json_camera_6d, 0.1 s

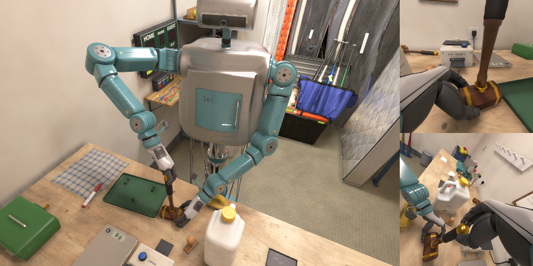R -121 161 811, -1 77 64, 58 53 -62, 22, tips 15 29 124, 24 66 125, 7 66 125. L -95 361 966, -66 46 60, 24 -62 75, 49, tips 15 -13 124, 21 -77 125, 5 -77 125. Base. Camera 1829, 1 -77 -64
{"right": {"position": [-0.121, 0.161, 0.811], "rotation": [0.815, -0.369, 0.447, 0.580, 0.526, -0.622], "gripper": 0.022, "thumb": [0.015, 0.029, 0.124], "index": [0.024, 0.066, 0.125], "middle": [0.007, 0.066, 0.125]}, "left": {"position": [-0.095, 0.361, 0.966], "rotation": [-0.715, -0.632, -0.298, 0.239, -0.622, 0.746], "gripper": 0.049, "thumb": [0.015, -0.013, 0.124], "index": [0.021, -0.077, 0.125], "middle": [0.005, -0.077, 0.125]}, "base": [0.000, 0.000, 0.000]}

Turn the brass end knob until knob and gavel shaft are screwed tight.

{"right": {"position": [-0.122, 0.162, 0.811], "rotation": [0.921, -0.246, 0.302, 0.389, 0.593, -0.705], "gripper": 0.007, "thumb": [0.016, 0.040, 0.121], "index": [0.023, 0.061, 0.124], "middle": [0.006, 0.059, 0.123]}, "left": {"position": [-0.094, 0.363, 0.968], "rotation": [-0.717, -0.632, -0.294, 0.240, -0.620, 0.747], "gripper": 0.034, "thumb": [0.016, -0.048, 0.115], "index": [0.021, -0.053, 0.120], "middle": [0.005, -0.064, 0.121]}, "base": [0.000, 0.000, 0.000]}
